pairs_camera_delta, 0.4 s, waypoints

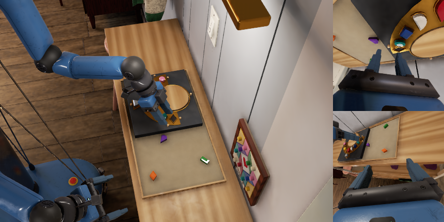R -149 242 1060, 64 -6 77, 44 85 -30, 94. L -4 18 1269, 44 67 60, 38 -74 55, 40. Base. Camera 1981, 0 -60 -80

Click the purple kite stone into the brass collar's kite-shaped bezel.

R: position x=+0 y=+1 z=+0 | L: position x=-3 y=+58 z=-15 rotation rx=+0.5 ry=+4.0 rz=+8.5 | base forward=+0 left=+0 turn_left=+0.0
